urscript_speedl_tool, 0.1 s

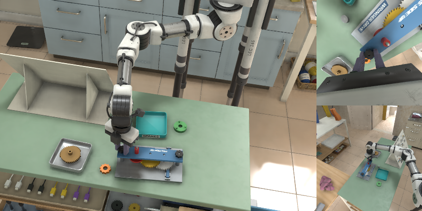R -68 1069 810, -1 100 0, 85 1 -53, 26. Base. Camera 2008, 4 72 69, 100 -6 0

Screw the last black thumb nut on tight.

speedl(in_tool([0.004, -0.001, 0.001, 0.01, -0.01, 1.92]), a=5)
rq_move(255)
set_base([0.000, 0.000, 0.00])
